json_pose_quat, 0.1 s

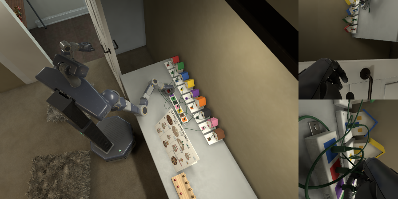R 566 -431 40, -21 -65 -73, 93 -37 6, 1, tips 17 35 106, 19 57 109, 6 45 63, -10 43 56, -22 41 51. L 421 330 353, 55 32 -77, -50 87 0, 12, tips 17 -28 107, 17 -66 108, 6 -43 75, -10 -40 66, -21 -39 59. Base. Camera -221 -742 1607, 36 26 -89, 54 -84 -3
{"right": {"position": [0.566, -0.431, 0.040], "rotation": [0.227, 0.775, 0.516, -0.287], "gripper": 0.001, "thumb": [0.017, 0.035, 0.106], "index": [0.019, 0.057, 0.109], "middle": [0.006, 0.045, 0.063], "ring": [-0.010, 0.043, 0.056], "little": [-0.022, 0.041, 0.051]}, "left": {"position": [0.421, 0.330, 0.353], "rotation": [0.329, -0.243, 0.908, 0.090], "gripper": 0.012, "thumb": [0.017, -0.028, 0.107], "index": [0.017, -0.066, 0.108], "middle": [0.006, -0.043, 0.075], "ring": [-0.010, -0.040, 0.066], "little": [-0.021, -0.039, 0.059]}, "base": [0.000, 0.000, 0.000]}

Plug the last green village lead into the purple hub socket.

{"right": {"position": [0.566, -0.428, 0.037], "rotation": [0.226, 0.775, 0.516, -0.285], "gripper": 0.000, "thumb": [0.022, 0.063, 0.085], "index": [0.025, 0.030, 0.086], "middle": [0.007, 0.045, 0.064], "ring": [-0.011, 0.043, 0.057], "little": [-0.021, 0.041, 0.052]}, "left": {"gripper": 0.011, "middle": [0.006, -0.044, 0.075]}}
